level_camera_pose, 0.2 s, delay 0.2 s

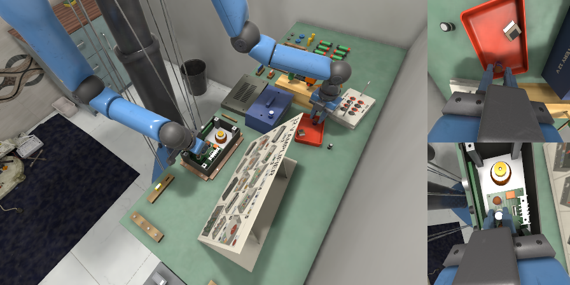R -112 721 455, 26 90 36, 81 0 -59, 18. L 351 734 577, 0 100 0, -69 0 72, 26. Base. Camera 780, -8 83 55, 100 9 0
R472680364526590536581500441018 L588683394500600500431500572026 B500500500

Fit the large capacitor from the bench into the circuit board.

R472675364533583545581500441000 L581668391500600500430500571036
